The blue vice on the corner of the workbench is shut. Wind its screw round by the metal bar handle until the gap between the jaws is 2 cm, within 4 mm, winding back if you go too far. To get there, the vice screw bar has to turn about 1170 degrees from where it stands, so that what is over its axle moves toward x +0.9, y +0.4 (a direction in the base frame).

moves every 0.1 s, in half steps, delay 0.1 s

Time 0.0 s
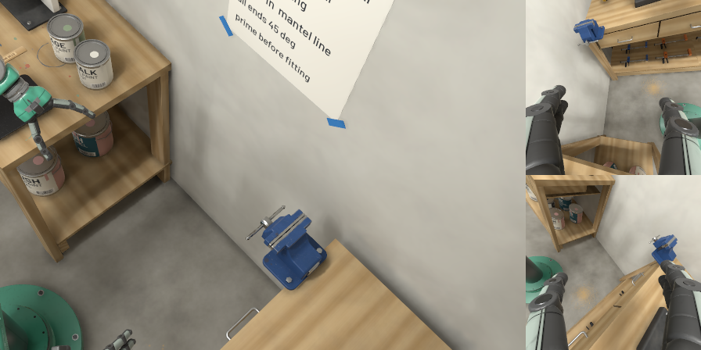C561 R459802303522566572590459511126t500425646i512574647m488574647e384738259 L422803433567569474438534429126t500575645i512426647m488426647e316739435

hold
L516504501496496501500
L541506502491490504500
L566512502483486507500
L582516505479480508500
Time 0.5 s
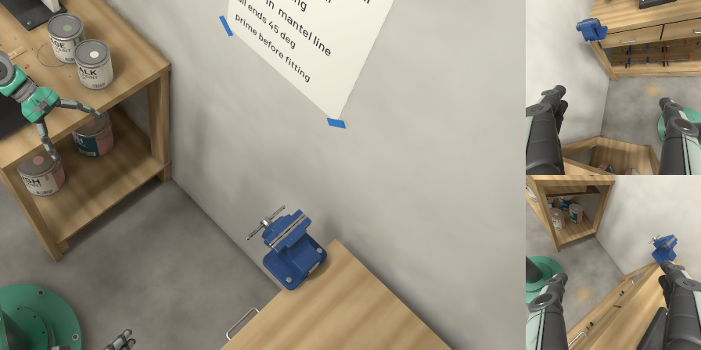C561 R459802303522566572590459511126t500425646i512574647m488574647e384738259 L431804433567570473441526423126t500575645i512426647m488426647e326737437

L590518509476476508500
L593522512476476508500
L590526512476476508500
L588528513475476506500
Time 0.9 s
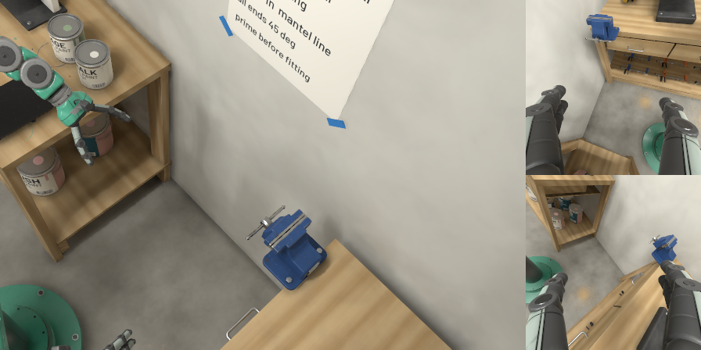C561 R459802303522566572590459511126t500425646i512574647m488574647e384738259 L451810435566570471454507411126t500575645i512426647m488426647e347738442

L588528513475476506500
L588534513476476508500
L584534511476476508500
L583536512476474508500
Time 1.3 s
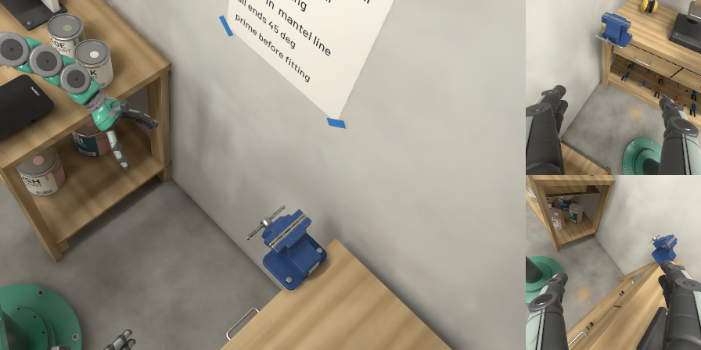C561 R459802303522566572590459511126t500425646i512574647m488574647e384738259 L470817437566569470470487405126t500575645i512426647m488426647e368742446

L583536512476474508500
L581540510476476508500
L580540509475476506500
L582542507475474506500
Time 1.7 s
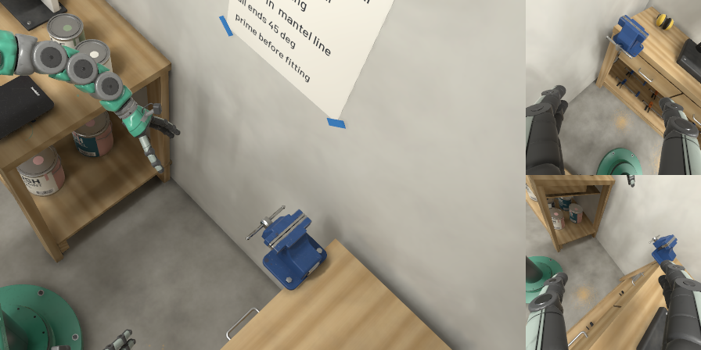C561 R459802303522566572590459511126t500425646i512574647m488574647e384738259 L488825439567567468489467406126t500575645i512426647m488426647e386749448

L580544504476474508500
L578544503476476508500
L578542498476476508500
L576546492476474508500
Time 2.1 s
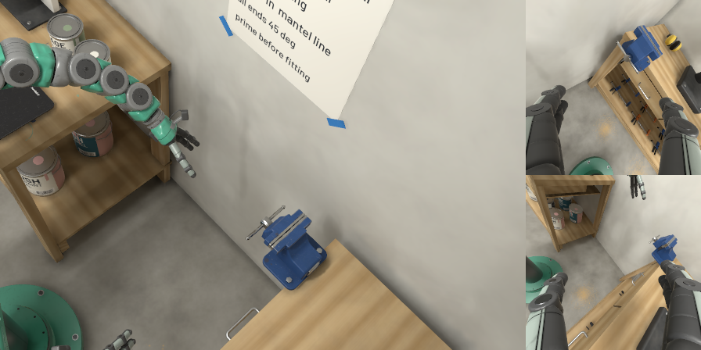C561 R459802303522566572590459511126t500425646i512574647m488574647e384738259 L505835438567566467508450414126t500575645i512426647m488426647e404759448

L575546485476474508500
L572548480476476508500
L562542477477478506500
L548532480482482503500
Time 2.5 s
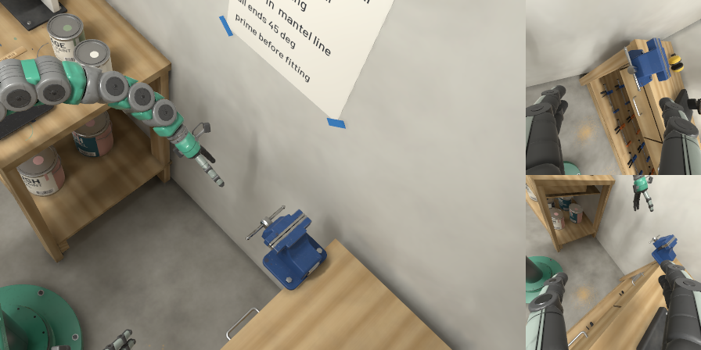C561 R459802303522566572590459511126t500425646i512574647m488574647e384738259 L520846434568565467525437427126t500575645i512426647m488426647e419769445

L528516487488488501500
L511506495
hold
hold
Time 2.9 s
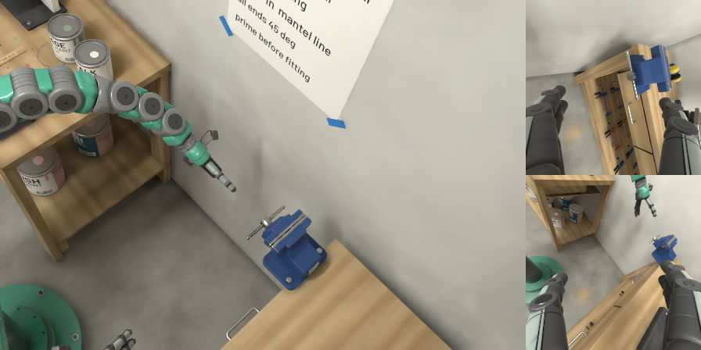C561 R459802303522566572590459511126t500425646i512574647m488574647e384738258 L524847432569564467529433432126t500575645i512426647m488426647e422771444

L503502500
L524512492
L549522482500498500500
L568528478
L578528478
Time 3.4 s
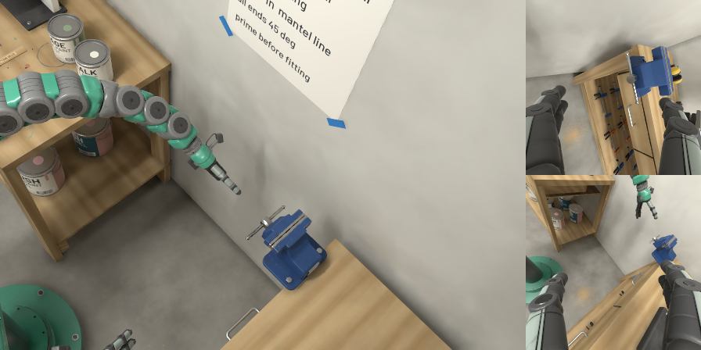C561 R459802303522566572590459511126t500425646i512574647m488574647e384738259 L531851429569564468530433432126t500575645i512426647m488426647e430777440

L580532481
L578526488
L571532493
L568530498
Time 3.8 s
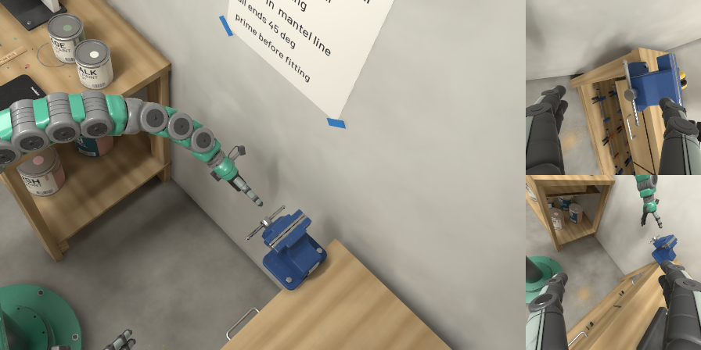C561 R459802303522566572590459511126t500425646i512574647m488574647e384738259 L548857426569565468530434432126t500575645i512426647m488426647e444790436

L565538505
L561548515
L550566525
L536584526
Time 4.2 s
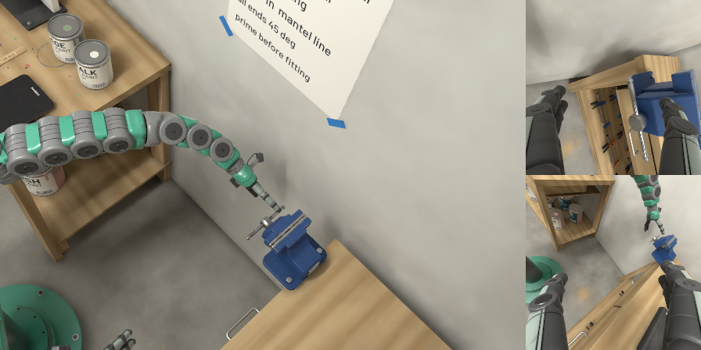C561 R459802303522566572590459510126t500425646i512574647m488574647e384738258 L562868427569565468530434432126t500575645i512426647m488426647e455809438

L511590509
L488590487
L464584464t500494503
L446566445t500492503
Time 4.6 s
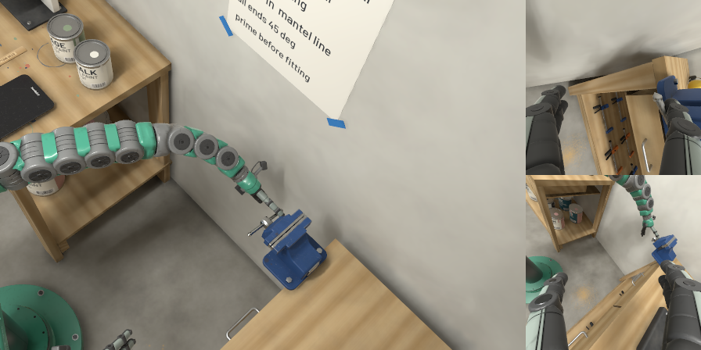C561 R459802303522566572590459511126t500425646i512574647m488574647e384738258 L563886428570564467530432433126t500581643i512426647m488426647e456819437

L435530434t500492503
L430500427t500493503
L437464427
R500500500 L447438437t500503499
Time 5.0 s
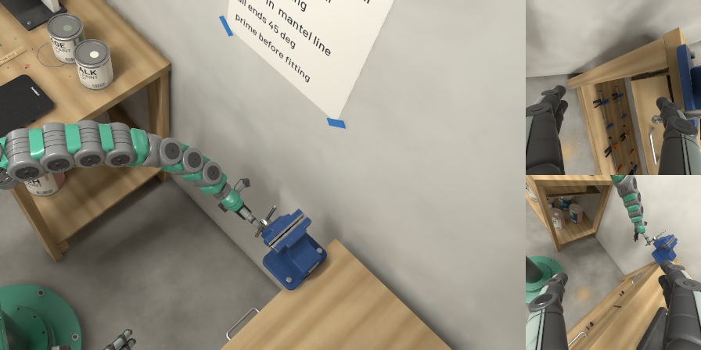C561 R459802303522566572590459511126t500425646i512574647m488574647e384738259 L549890415571563468531431434125t500568648i512426647m488426647e449807430

L466412460t500507497
L488400484t500512496
L512402513t500516494
L533412538t500519493
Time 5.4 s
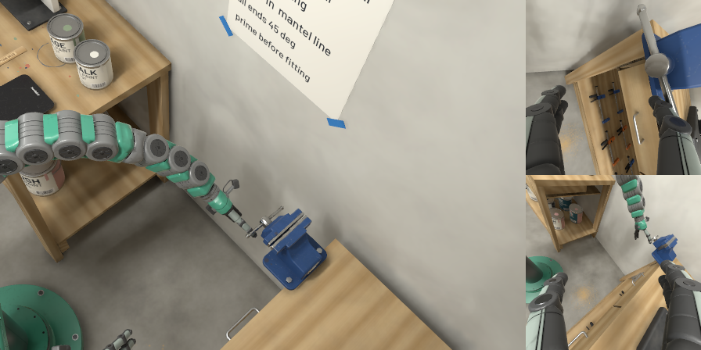C561 R459802303522566572590459511126t500425646i512574647m488574647e384738258 L544873410570564468530433433119t500562650i512426647m488426647e443791427

L551438560t500520492
R500500500 L563466570t500515493
L563502570
L558526564t500503498
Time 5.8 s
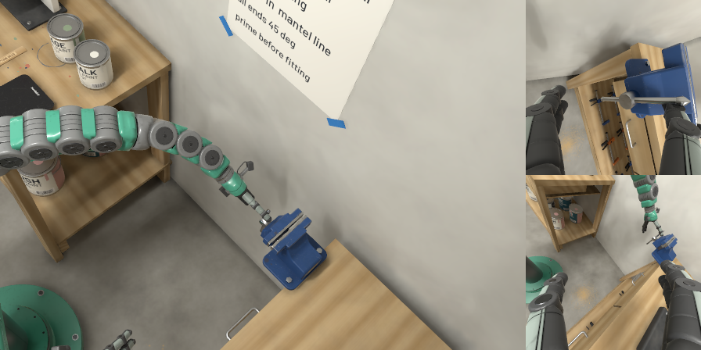C561 R459802303522566572590459511126t500425646i512574647m488574647e384738258 L555862421569565468530434431126t500583642i512426647m488426647e449798435

L547556552t500498501
L537580537499498498500t500494503
L513594515t500490506
L487602489t500486508
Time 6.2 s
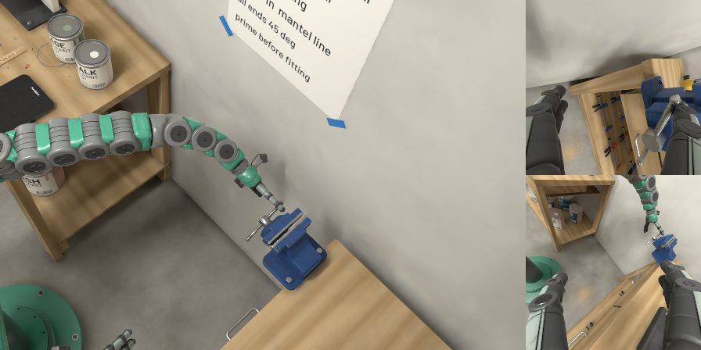C561 R459802303522566572590459511126t500425646i512574647m488574647e384738258 L564876431569564467530433432126t500589638i512426647m488426647e456817442

R500500500 L464586464t500484508
L447566444t500483508
L437534437t500486506
L430506430t500490504
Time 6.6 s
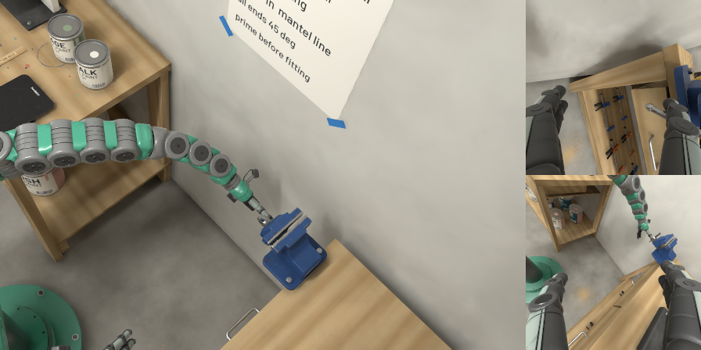C561 R459802303522566572590459511126t500425646i512574647m488574647e384738258 L556891423570563467530432433126t500575646i512426647m488426647e452814436

L434470432
R500500500 L444440439t500502499
L465414461t500507498
L484402485t500513496
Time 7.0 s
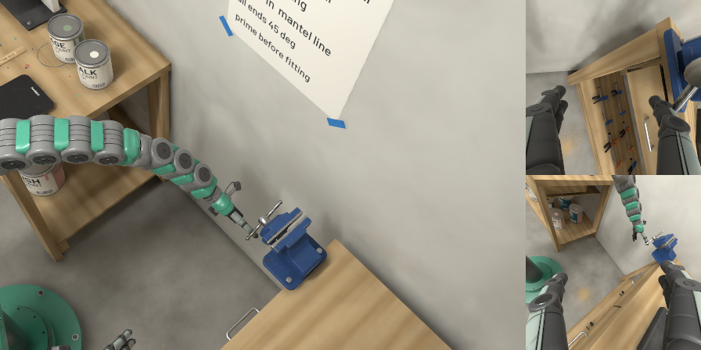C561 R459802303522566572590459511126t500425646i512574647m488574647e384738259 L544883411570563468530432433117t500560651i512426647m488426647e445798426

L508402511t500517494
L531410537t500519493
L548432556t500521492
L560460570t500516492
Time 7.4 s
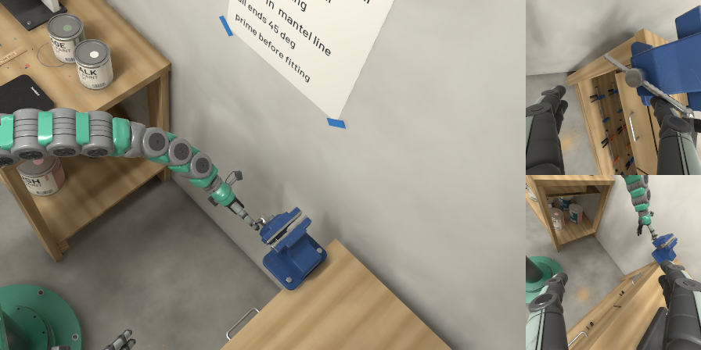C561 R459802303522566572590459510126t500425646i512574647m488574647e384738258 L547865415569564468529434431126t500571647i512426647m488426647e444791430

R500500500 L564496572t500510494
L562526566t500505497e543580553
L553556556t500501500e543590538
L535582539t500496503e532590524
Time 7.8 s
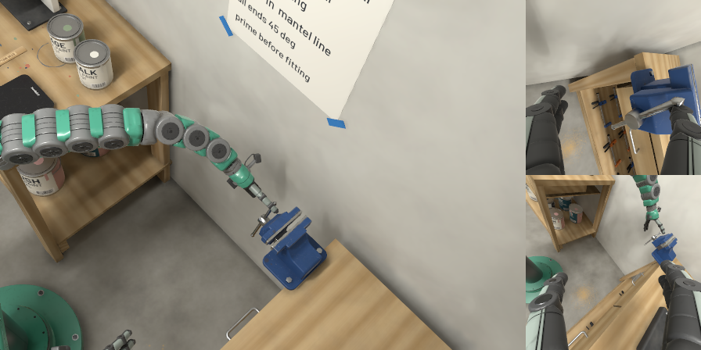C561 R459802302522566572590458510126t500425646i512574647m488574647e384738258 L560866428569565467529434431126t500586639i512426647m488426647e453807441

L515596517t500490506
L487600489t500486508
R500500500 L465588466t500483509
L445564444t500483508
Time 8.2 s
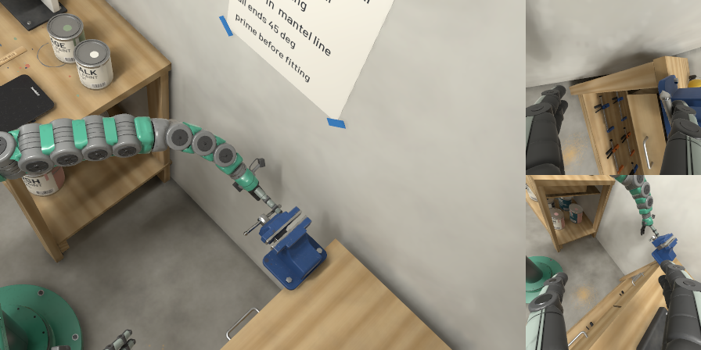C561 R459802302522566572590459511126t500425646i512574647m488574647e384738258 L561885430570564467530432433126t500585641i512426647m488426647e454818441

L434534432t500485506
L428504428t500488504
L435468431
L446438445t500502499
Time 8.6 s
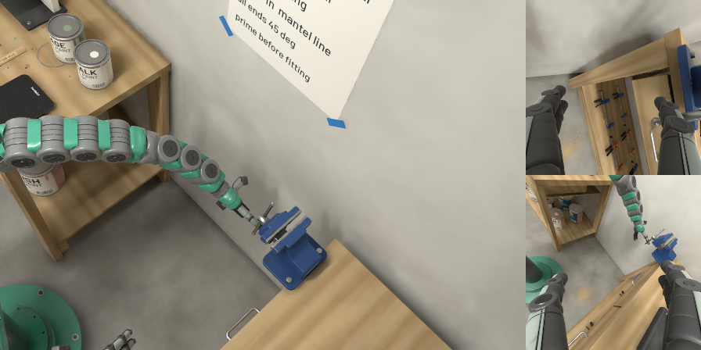C561 R459802303522566572590459511126t500425646i512574647m488574647e384738258 L548890416570563468531432433121t500564649i512426647m488426647e447806430

L464414464t500507498
L485402489t500512496
L508402514t500516495
L533412538t500518494
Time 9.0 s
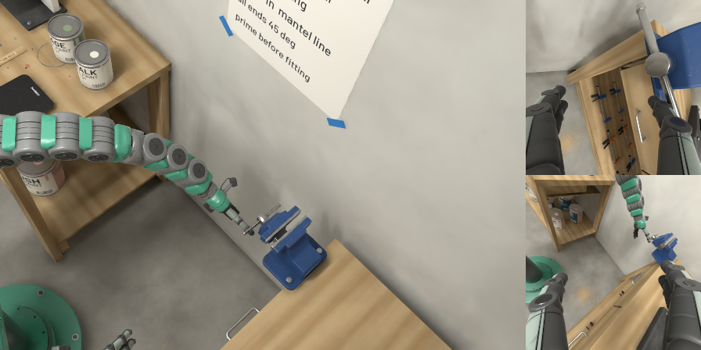C561 R459802303522566572590459511126t500425646i512574647m488574647e384738258 L542873412570564468530433432118t500561650i512426647m488426647e442791426

L550434555t500520493
L563464570t500516493
L567500575t500510495
R500500500 L562532569
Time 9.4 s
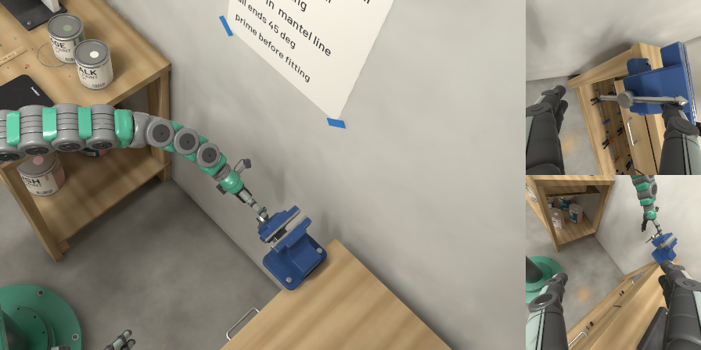C561 R459802303522566572590459510126t500425646i512574647m488574647e384738258 L553863423569565468529434431126t500581643i512426647m488426647e447798438

L550560555t500499500
L530584535t500495502e529584523
L508596511t500491505
L482596486t500488507
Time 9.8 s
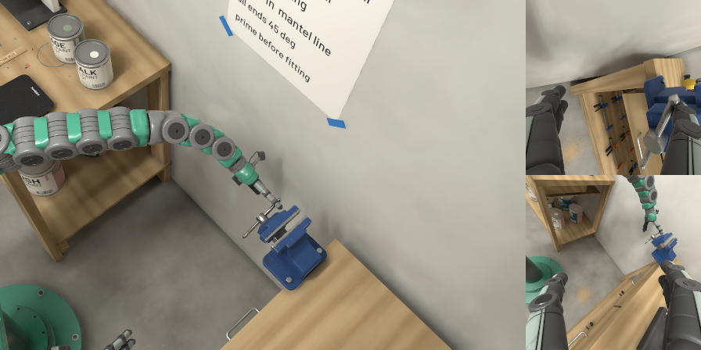C561 R459802303522566572590459511126t500425646i512574647m488574647e384738258 L562876432569564467529433432126t500588638i512426647m488426647e454816445

L465582466t500484508
R500500500 L457556457t500484508
L461530464t500486506
L477516482t500490504
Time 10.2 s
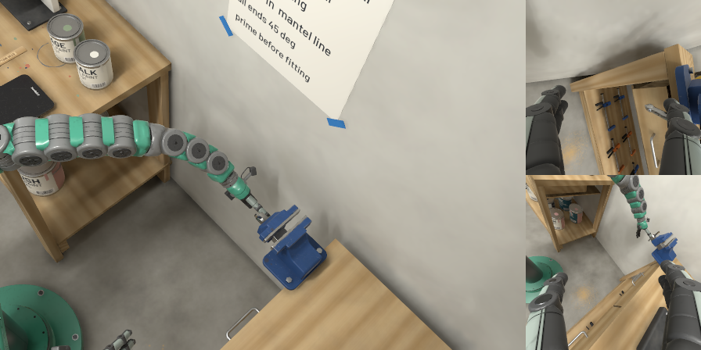C561 R459802303522566572590459511126t500425646i512574647m488574647e384738258 L555891426570564467530432433126t500575645i512426647m488426647e451816440

hold
Lt500501500
Lt500506498
L500500500
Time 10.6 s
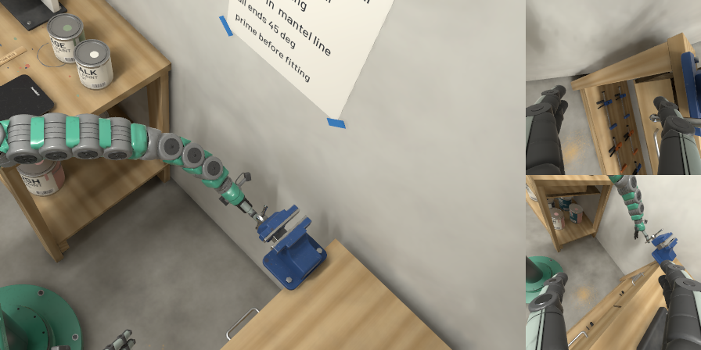C561 R459802303522566572590459511126t500425646i512574647m488574647e384738258 L553892424570564468530433432126t500569648i512426647m488426647e450816439

Lt500505498
L494492509
L484482522
L465468537
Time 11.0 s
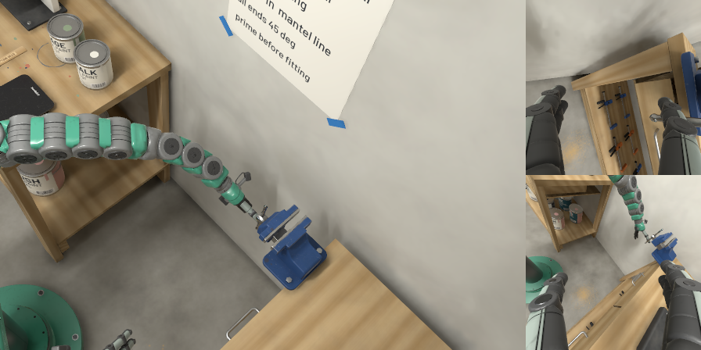C561 R459802303522566572590459511126t500425646i512574647m488574647e384738258 L553891426570564468530433432126t500575646i512426647m488426647e449814441

L446456549
L433448554e448436523
L424448552
L426450551
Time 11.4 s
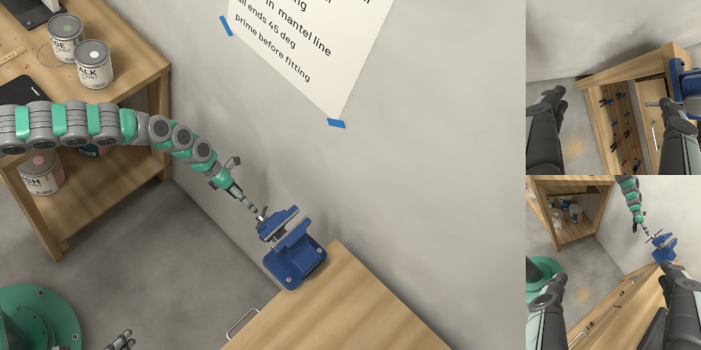C561 R459802303522566572590459511126t500425646i512574647m488574647e384738258 L540881437570564469530433432126t500575646i512426647m488426647e439800445

L431454545
L455470530
L481488511
hold
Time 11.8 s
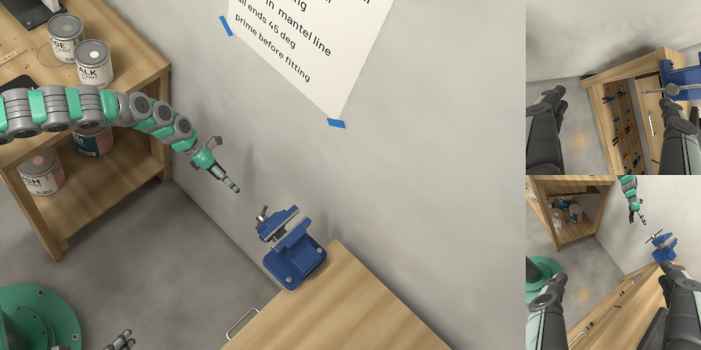C561 R459802303522566572590459511126t500425646i512574647m488574647e384738258 L528873445570564468530433432126t500575646i512426647m488426647e432791447

hold
hold
hold
hold
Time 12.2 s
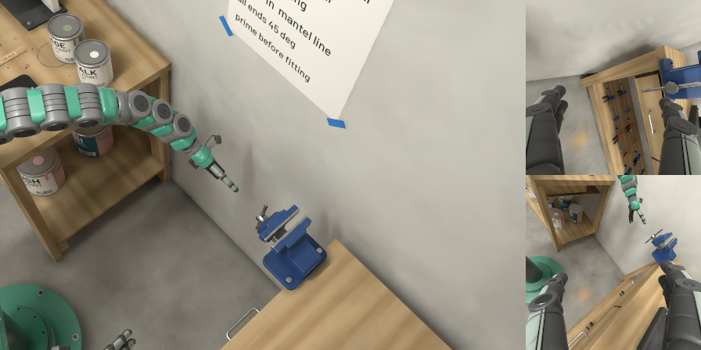C561 R459802303522566572590459511126t500425646i512574647m488574647e384738258 L528873444570564468530433432126t500575646i512426647m488426647e432791447

hold
hold
hold
hold
